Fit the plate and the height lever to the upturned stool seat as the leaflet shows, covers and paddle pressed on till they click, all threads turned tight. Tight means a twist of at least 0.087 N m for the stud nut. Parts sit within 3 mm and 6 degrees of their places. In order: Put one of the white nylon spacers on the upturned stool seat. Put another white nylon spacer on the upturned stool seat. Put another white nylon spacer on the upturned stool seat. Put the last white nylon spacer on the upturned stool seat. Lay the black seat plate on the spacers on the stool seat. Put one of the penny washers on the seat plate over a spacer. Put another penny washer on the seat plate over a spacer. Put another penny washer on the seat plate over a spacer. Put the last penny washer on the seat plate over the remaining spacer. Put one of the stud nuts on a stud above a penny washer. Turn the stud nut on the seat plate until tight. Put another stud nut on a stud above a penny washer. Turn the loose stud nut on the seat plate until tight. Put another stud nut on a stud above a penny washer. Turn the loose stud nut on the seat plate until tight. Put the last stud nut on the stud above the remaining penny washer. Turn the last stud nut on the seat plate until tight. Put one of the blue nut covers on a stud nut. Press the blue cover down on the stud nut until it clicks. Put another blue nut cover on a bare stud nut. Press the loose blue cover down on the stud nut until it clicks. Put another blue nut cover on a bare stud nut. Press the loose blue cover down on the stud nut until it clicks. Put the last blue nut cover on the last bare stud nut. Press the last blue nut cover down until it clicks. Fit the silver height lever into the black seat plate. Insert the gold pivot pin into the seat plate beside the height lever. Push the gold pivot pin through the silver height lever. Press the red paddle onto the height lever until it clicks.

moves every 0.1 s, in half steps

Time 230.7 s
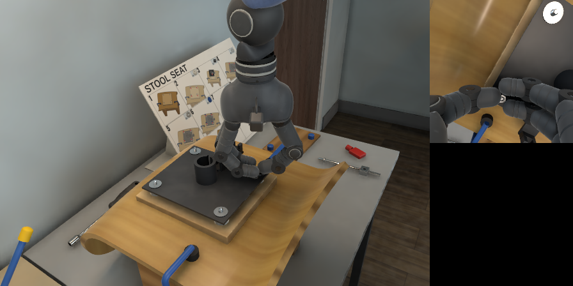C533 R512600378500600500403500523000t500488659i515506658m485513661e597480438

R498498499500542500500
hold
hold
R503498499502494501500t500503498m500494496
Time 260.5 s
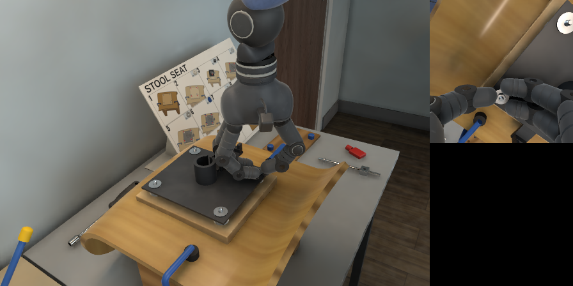C533 R512600378500600500400500498009t500483659i515510658m485518661e597479438

Rt500499499i500505502m500500499
Rt500500499i500503501m500497499
R503496499t500501500m500496500
R503494499
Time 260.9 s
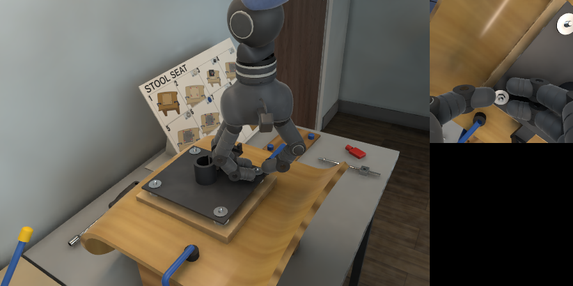C533 R512600378500600500400500498012t500482658i515515660m485518660e597479438

hold
R503492499
R504488498
R502486497
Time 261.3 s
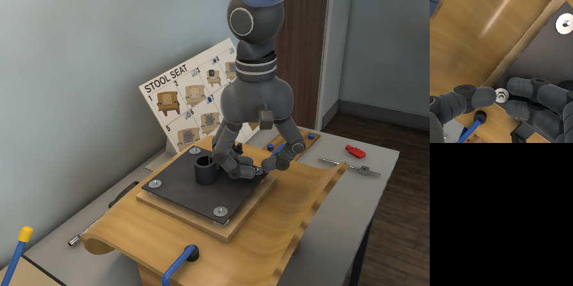C533 R513599378500600500400500498011t500482659i515516660m485516660e598479438

hold
hold
hold
R504480505i500501500m500501500
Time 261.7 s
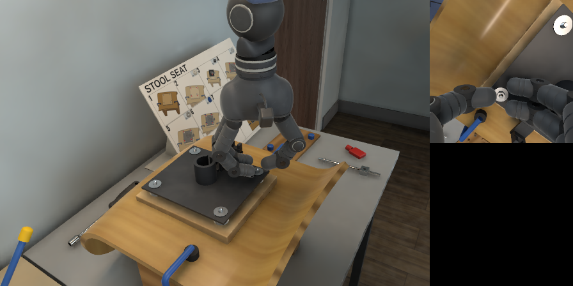C533 R512598378500600500400500498011t500482659i515516660m485516660e598478437

R506464513500496500500
R512464535500480500500
R520476558500464500500
R526486584500450500500
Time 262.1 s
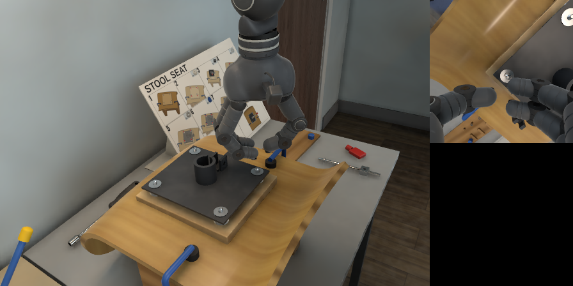C533 R515592386500600500401500484012t500483659i515517660m485517660e607475437

R531492599500442500500
R533498604500440500500e570482490
R532500606502440501500
R530506605502438501500
